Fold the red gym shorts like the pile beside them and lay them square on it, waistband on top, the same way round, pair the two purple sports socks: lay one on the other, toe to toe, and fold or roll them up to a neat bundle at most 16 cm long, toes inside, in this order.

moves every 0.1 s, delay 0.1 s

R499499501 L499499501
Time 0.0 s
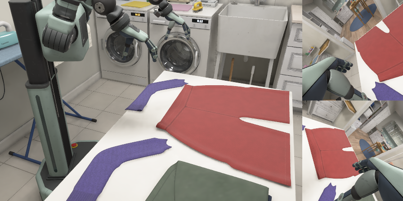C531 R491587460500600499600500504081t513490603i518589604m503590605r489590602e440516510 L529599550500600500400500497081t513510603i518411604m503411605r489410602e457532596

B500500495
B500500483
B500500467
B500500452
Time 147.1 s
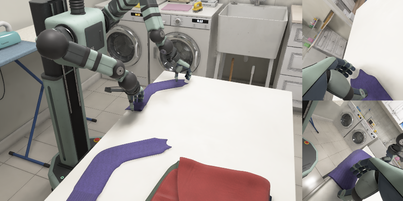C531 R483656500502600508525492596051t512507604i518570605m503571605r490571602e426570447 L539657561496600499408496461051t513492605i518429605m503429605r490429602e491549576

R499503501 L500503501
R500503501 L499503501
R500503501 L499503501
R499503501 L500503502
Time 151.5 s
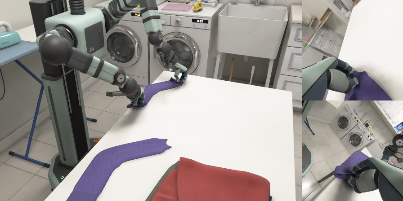C531 R485660504504599515525484595000t513543599i519550604m504552603r490550602e428575446 L535660560494600497408493462000t514461600i518449604m504450603r490450602e492550576

R499501503502500499500 L496502499i498516494m500506498r500502500
R500501502502500499500t504516491 Lm500506498
R500502502i499483493m500494498 Lt503480489m500507498
Rr500499500 Li501518493r500501500
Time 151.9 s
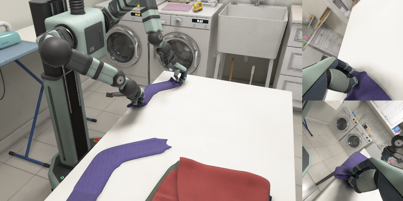C531 R484660505505598519525481595000t512543599i517550605m504551604r490548602e428576446 L535660559493600496408492462000t513461601i516449604m503451604r490452602e492550576

Rt504517491 Lt504479488
R500501501i500482493 Lm501507497r500502500
Lt502479488i496517493m501507497
Ri500481492m501493497r500499500
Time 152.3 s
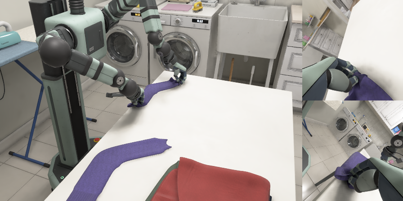C531 R484660505505598519525480595000t512543599i516550605m503551604r490547602e428576446 L534660560493600497408492462000t514460600i522450604m503452604r490453602e492550576

Rt505518489
Li496517493
Rm500492497r500499500 Lr500501500
R499501501 L498501501i497518493
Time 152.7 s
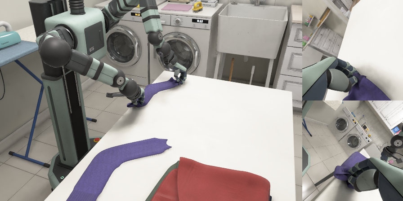C531 R485660505505598519525480595000t514543600i520549605m504551604r490547602e428576446 L534660559493600496408492462000t512459600i519450605m503452604r490454602e492550576

R499497501 L497497501
R499492502i496482492 L496493501500500501500
R499487503499501500500 L497488500t504479488i496518492m501508497
R499485503m500492497 L496485499
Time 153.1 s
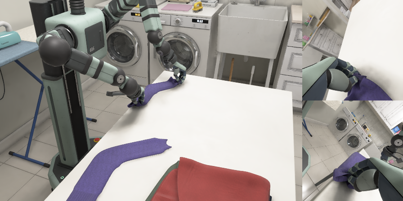C531 R485658505505598519525481595000t514543600i521548605m503551604r490546602e427575446 L534658559492600496408491462000t513459601i520450605m503452604r490455602e491549576

R500484503500501500500t503519489r500499500 L496483499m501508496r500501500
R500483503 L496482499500501501500i501520491
R501482503500502500500m501492496 L497481499m501510495
R501481503t503519488m501491496r500499500 L497481500
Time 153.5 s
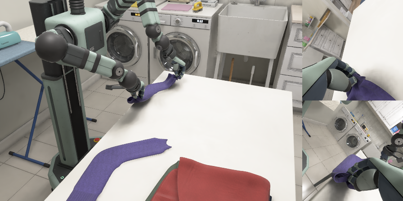C531 R485650506505598518527481594000t514544600i522547605m503551605r490545602e424571446 L532650558491600497408490463000t511459601i518449606m503451605r490456602e487543579

R500480502499501500500i494483492 L497480500500499500500t505479487
R499480502499501500500 L497480499
R500480502500502500500 L498480499500499500500
R500480502 L498480499500499500500
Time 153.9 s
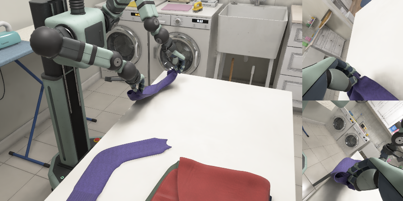C531 R485642507506598518529481594000t513544600i522546605m503551605r490545602e421568446 L531642557491600497408490462000t512459601i518449606m503451605r490456602e482538581

R500480502500501500500 L498480499500498500500
R500481502500502501500 L498481500
R500482502 L498482500
R500483501500501500500 L498483500499499500500
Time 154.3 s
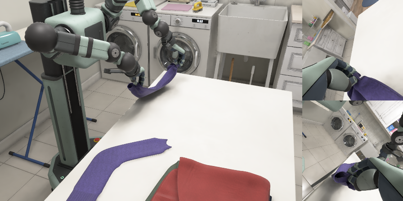C531 R485634507505598518531481593000t513544600i522546605m503551605r490545602e418564447 L531634557491600497409490460000t512459601i518449606m503451605r490456602e478534583

R500484501500501500500 L499484500499498500500
R500485501e496498500 L499485501500498500500
R500487501499501500500e496499500 L499487501
R499489501e497498500 L499489500500499500500
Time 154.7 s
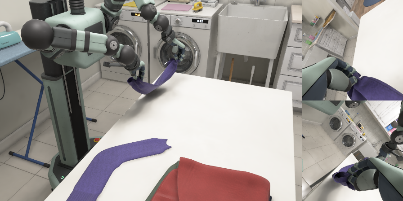C531 R486628507506598518533481593000t513544600i522546605m503551605r490545602e416563447 L530628556491600496410491458000t512459601i518449606m503451605r490456602e475532585

R499493502 L499493500
hold
hold
hold
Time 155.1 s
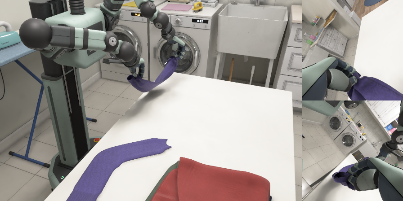C531 R485626507506598517533482593000t513544600i522546605m503551605r490545602e415563447 L530626556491600496410490458000t512459601i518449606m503451605r490456602e474531585

hold
hold
hold
hold
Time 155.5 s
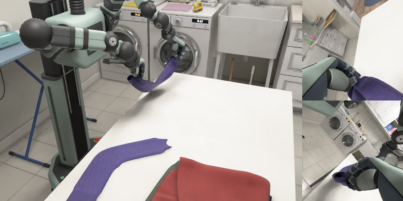C531 R485626507506598517533482593000t513544600i522546605m503551605r490545602e415563447 L530626556491600496410490458000t512459601i518449606m503451605r490456602e474531585

hold
hold
hold
R500496501500501500500 L500496502
R500493501 L500493502
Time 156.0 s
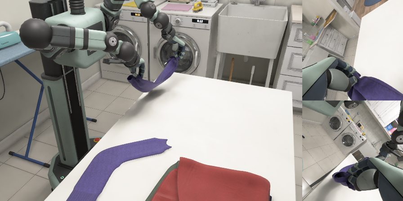C531 R485626507506598518533482593000t513544600i522546605m503551605r490545602e415563447 L530626556491600496410490458000t512459601i518449606m503451605r490456602e474531585

R500490501500500499500 L500490502
R500489501500500499500 L499490502
R500490501 L500490501
R500492502 L500491501500500499500
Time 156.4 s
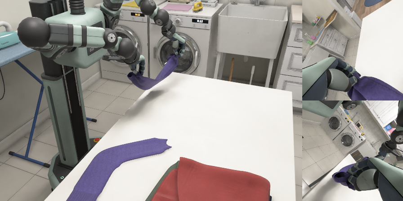C531 R486622507506598518533481592000t513544600i522546605m503551605r490545602e414562447 L530623556491600496410490458000t512459601i518449606m503451605r490456602e473530587

R500495502
R499497501
R499499501
hold
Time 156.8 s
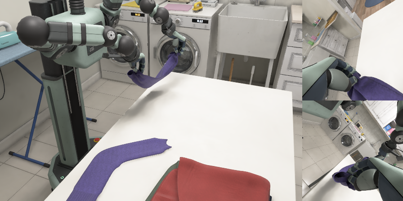C531 R486621507506598518534481592000t513544600i522546605m503551605r490545602e414561447 L531621556492600496410491458000t512459601i518449606m503451605r490456602e472529587

hold
hold
hold
R499500502
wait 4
B500498500
B500493500
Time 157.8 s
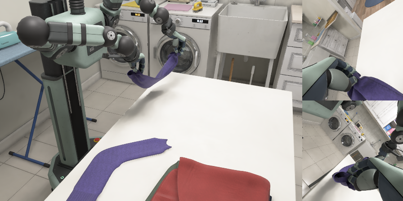C531 R486621507506598518533481592000t513544600i522546605m503551605r490545602e414561447 L531621556492600496410491458000t512459601i518449606m503451605r490456602e472529587

L499499501 B501485500
B502476500
B502468500
B502461500
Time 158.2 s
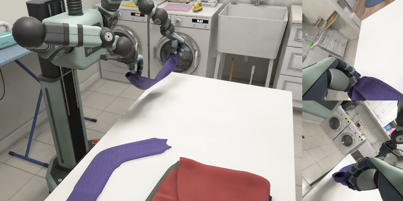C531 R483621499506598518533481592000t513544600i522546605m503551605r490545602e411561439 L528621548492600496410491458000t512459601i518449606m503451605r490456602e469529578

B502455500
B503449500
B503444500
B503440500
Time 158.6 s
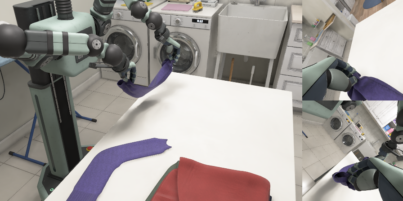C531 R476621479506598518533481592000t513544600i522546605m503551605r490545602e404561419 L521621528492600496410491458000t512459601i518449606m503451605r490456602e461529559

B503437500
L499499500 B504435500
B504433500
B504433500
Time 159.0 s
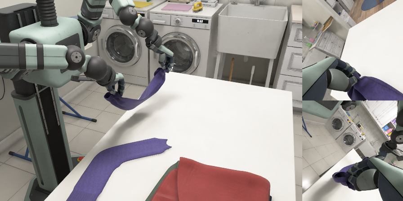C531 R466621453506598518533481592000t513544600i522546605m503551605r490545602e395561393 L512621502492600496410491458000t512459601i518449606m503451605r490456602e452529533

B504434500
B504437500
B503440500
B503444500
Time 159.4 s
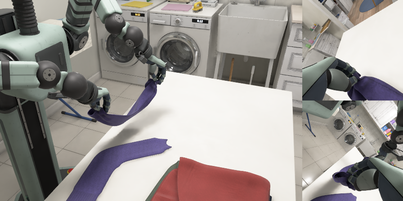C531 R458621427506598518533481592000t513544600i522546605m503551605r490545602e386561368 L503621477492600496410491458000t512459601i518449606m503451605r490456602e443529508

B503448500
B503454500
B502460500
B501467500
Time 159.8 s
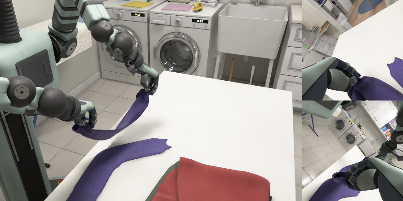C531 R451621409506598518533481592000t513544600i522546605m503551605r490545602e379561349 L496621458492600496410491458000t512459601i518449606m503451605r490456602e437529489

B501475500
B501484500
B501492500
R500499502500500500500
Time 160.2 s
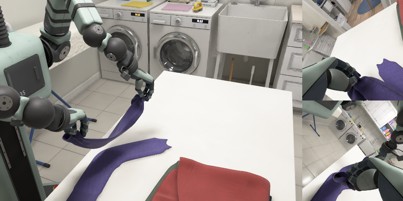C531 R448621401506598518533481592000t513544600i522546605m503551605r490545602e377561342 L493621451492600496410491458000t512459601i518449606m503451605r490456602e434529482

R500499502
hold
hold
hold
